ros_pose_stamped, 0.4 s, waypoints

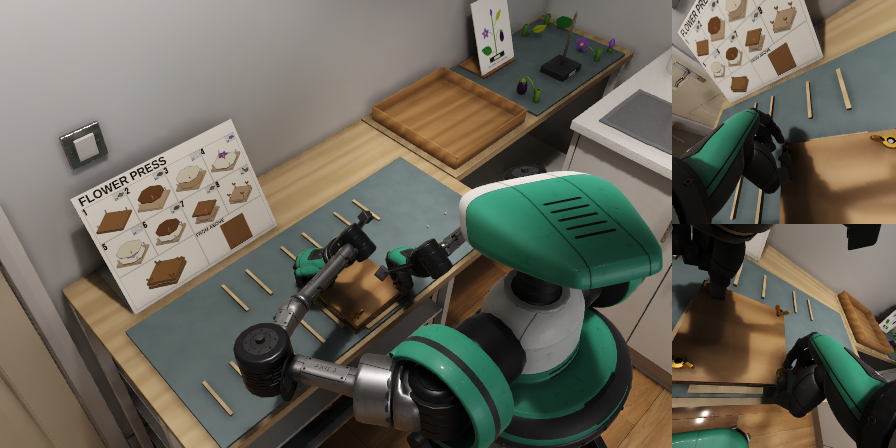R 373 -66 49, 0 1 -100, 92 -39 0, 7, tips 17 31 106, 18 62 108, 6 43 74, -10 40 66, -21 39 59. L 504 69 51, 0 0 -100, -91 -41 0, 7, tips 18 -31 106, 18 -63 108, 6 -43 74, -10 -40 66, -21 -39 59. Base. Camera -199 653 1173, 52 -48 -71, -68 -73 0
right_pose: {position: {x: 0.3730, y: -0.0657, z: 0.0488}, orientation: {x: -0.834, y: -0.552, z: -0.006, w: 0.005}}
right_gripper: {position: 0.0070}
right_thumb: {thumb_x: 0.0174, thumb_y: 0.0309, thumb_z: 0.1065}
right_index: {index_x: 0.0178, index_y: 0.0624, index_z: 0.1079}
right_middle: {middle_x: 0.0065, middle_y: 0.0434, middle_z: 0.0739}
right_ring: {ring_x: -0.0098, ring_y: 0.0400, ring_z: 0.0660}
right_little: {little_x: -0.0214, little_y: 0.0391, little_z: 0.0594}
left_pose: {position: {x: 0.5041, y: 0.0691, z: 0.0515}, orientation: {x: -0.839, y: 0.544, z: 0.001, w: 0.001}}
left_gripper: {position: 0.0068}
left_thumb: {thumb_x: 0.0175, thumb_y: -0.0313, thumb_z: 0.1064}
left_index: {index_x: 0.0177, index_y: -0.0629, index_z: 0.1078}
left_middle: {middle_x: 0.0062, middle_y: -0.0434, middle_z: 0.0742}
left_ring: {ring_x: -0.0098, ring_y: -0.0400, ring_z: 0.0658}
left_little: {little_x: -0.0210, little_y: -0.0394, little_z: 0.0593}
base: {forward: 0.0000, left: 0.0000, turn_left: 0.000}

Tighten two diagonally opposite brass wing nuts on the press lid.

right_pose: {position: {x: 0.3722, y: -0.0660, z: 0.0534}, orientation: {x: -0.723, y: -0.691, z: -0.002, w: 0.002}}
right_gripper: {position: 0.0113}
right_thumb: {thumb_x: 0.0174, thumb_y: 0.0284, thumb_z: 0.1064}
right_index: {index_x: 0.0178, index_y: 0.0649, index_z: 0.1070}
right_middle: {middle_x: 0.0065, middle_y: 0.0434, middle_z: 0.0741}
right_ring: {ring_x: -0.0098, ring_y: 0.0401, ring_z: 0.0659}
right_little: {little_x: -0.0211, little_y: 0.0391, little_z: 0.0593}
left_pose: {position: {x: 0.5030, y: 0.0692, z: 0.0479}, orientation: {x: -0.816, y: 0.578, z: 0.001, w: 0.001}}
left_gripper: {position: 0.0071}
left_thumb: {thumb_x: 0.0172, thumb_y: -0.0314, thumb_z: 0.1065}
left_index: {index_x: 0.0175, index_y: -0.0631, index_z: 0.1079}
left_middle: {middle_x: 0.0058, middle_y: -0.0431, middle_z: 0.0736}
left_ring: {ring_x: -0.0103, ring_y: -0.0400, ring_z: 0.0650}
left_little: {little_x: -0.0213, little_y: -0.0389, little_z: 0.0589}
base: {forward: -0.0001, left: 0.0000, turn_left: 0.000}
